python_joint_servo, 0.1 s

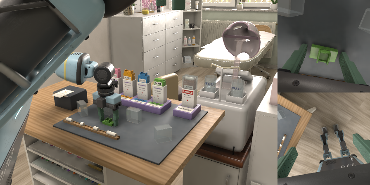R joints 154 -2 -83 55 -57 115 -112, 431 32 506, 0 0 -100, 0 -100 0, 110. L joints -29 75 37 117 74 -80 65, 312 512 23, 0 0 -100, 73 -68 0, 64. Torso joints 437. Base. Camera 288 -479 534, 14 92 -37, 99 -17 -4
right.servo_j([2.680, -0.039, -1.448, 0.966, -0.996, 2.007, -1.959])
right.gripper.move(0.110)
left.servo_j([-0.498, 1.312, 0.640, 2.045, 1.298, -1.398, 1.132])
left.gripper.move(0.064)
torso.move(0.437)
base.move(0.000, 0.000, 0.000)

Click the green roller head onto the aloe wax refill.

left.servo_j([-0.497, 1.313, 0.639, 2.043, 1.299, -1.398, 1.130])
left.gripper.move(0.039)
